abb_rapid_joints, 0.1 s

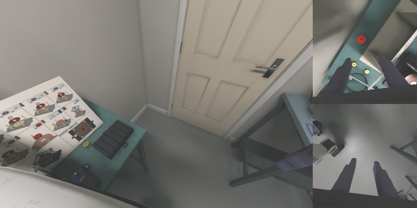R joints 64 74 -46 127 96 -109 14, 340 -329 1032, 0 0 -100, 60 -80 0, 42. L joints 16 139 -53 70 143 -86 -24, 174 702 1177, 0 0 -100, 47 -88 0, 65. Torso joints 396. Base. Head 15 45. Camera 149 20 1368, 69 18 -71, 25 -97 0
T_ROB_R: MoveAbsJ [64.1,74.2,-46.1,126.6,95.8,-109.0,13.6], vmax, fine, tool0;
T_ROB_R: g_MoveTo 42.1;
T_ROB_L: MoveAbsJ [16.1,139.2,-52.9,70.1,142.9,-86.1,-24.0], vmax, fine, tool0;
T_ROB_L: g_MoveTo 64.7;
Set_torso [396.0];
Set_base [0.0,0.0,0.0];
Set_head [14.6,44.9];

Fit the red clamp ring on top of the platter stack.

T_ROB_L: MoveAbsJ [16.5,138.5,-52.6,69.9,142.1,-86.1,-23.7], vmax, fine, tool0;
Set_base [-0.1,0.0,0.0];
